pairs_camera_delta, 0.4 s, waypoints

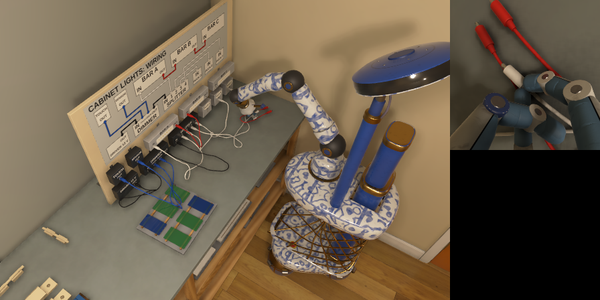R 160 -201 1951, 41 23 88, -59 81 6, 14, tips 0 28 101, 8 2 143, -9 2 143. Base. Camera 1360, 0 -65 -76

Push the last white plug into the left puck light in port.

position x=+0 y=+0 z=+0 grip=-14 thumb thumb_x=+0 thumb_y=+0 thumb_z=-1 index index_x=-16 index_y=-6 index_z=-11 middle middle_x=+17 middle_y=-5 middle_z=-11 | base forward=+0 left=-1 turn_left=+0.0
